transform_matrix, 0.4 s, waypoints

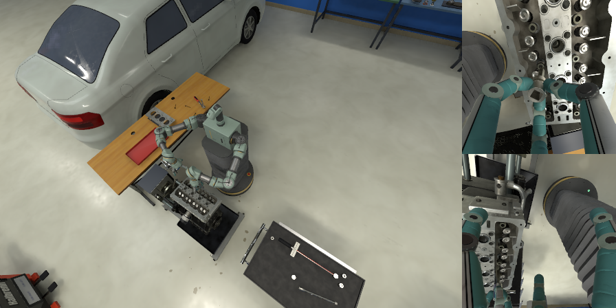R 466 -143 1025, -12 8 -99, -96 25 14, 142, tips 0 -82 146, 71 41 147, -71 41 147. L 523 78 998, 14 5 -99, 93 35 15, 16, tips 0 15 144, 15 -9 145, -13 -7 144. Base. Camera 748 730 2515, -36 -34 -87, -57 82 -9
right matrix: -0.261 -0.957 -0.123 0.466 -0.964 0.252 0.084 -0.143 -0.049 0.141 -0.989 1.025; gripper: 0.142; thumb: 0.000 -0.082 0.146; index: 0.071 0.041 0.147; middle: -0.071 0.041 0.147
left matrix: -0.349 0.926 0.144 0.523 0.937 0.345 0.050 0.078 -0.003 0.153 -0.988 0.998; gripper: 0.016; thumb: 0.000 0.015 0.144; index: 0.015 -0.009 0.145; middle: -0.013 -0.007 0.144
base: 0.000 0.000 0.000

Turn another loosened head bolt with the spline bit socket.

right matrix: -0.261 -0.957 -0.123 0.465 -0.964 0.252 0.083 -0.143 -0.048 0.141 -0.989 1.025; index: 0.070 0.040 0.147
left matrix: -0.348 0.933 0.091 0.527 0.937 0.343 0.071 0.078 0.036 0.110 -0.993 0.989; gripper: 0.015; thumb: 0.002 -0.008 0.130; index: -0.018 0.012 0.117; middle: 0.016 0.005 0.123
